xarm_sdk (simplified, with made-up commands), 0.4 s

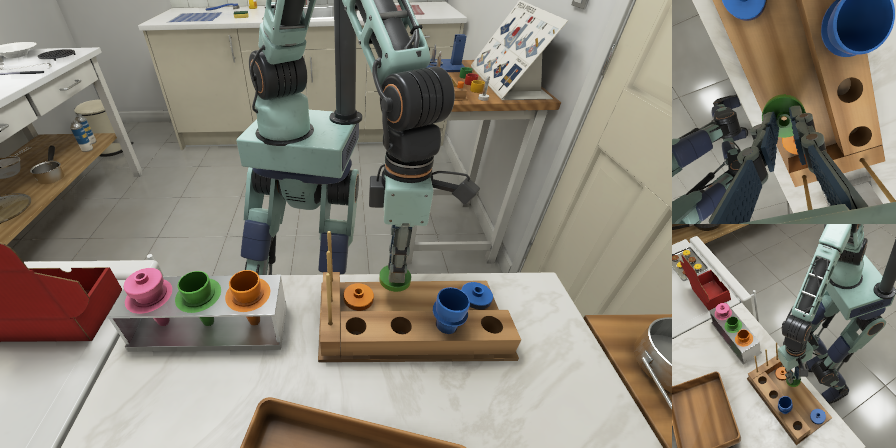R 410 339 87, 1 0 -100, 99 17 1, 17. Camera 853 358 533, -75 -21 -63, -25 97 -2
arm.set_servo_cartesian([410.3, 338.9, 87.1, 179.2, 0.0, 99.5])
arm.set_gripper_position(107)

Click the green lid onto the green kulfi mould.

arm.set_servo_cartesian([426.5, 302.5, 178.7, 179.4, 0.1, 99.5])
arm.set_gripper_position(72)
